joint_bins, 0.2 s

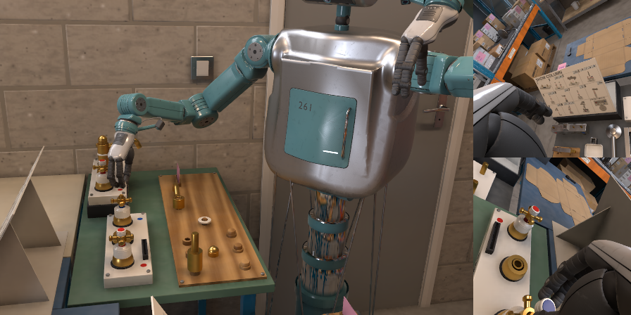R joints 7 44 10 99 57 -73 -20, 446 -426 152, -1 1 -100, 94 34 -1, 14, tips 15 32 124, 22 60 126, 4 62 126. L joints 101 65 -49 116 86 -108 46, 401 318 530, 0 0 -100, -100 0 0, 96, tips 15 12 123, 21 -106 124, 4 -106 125. Torso joints 405. Base. Camera 1289 598 696, -75 -56 -34, -61 79 3

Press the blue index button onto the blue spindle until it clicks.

132 127 125 123 127 130 125 0 128 130 127 128 126 127 128 128 128 128 128 128 128 128 128 128 255 128 128 128 128 128 128 128 128 128 128 128 128 128
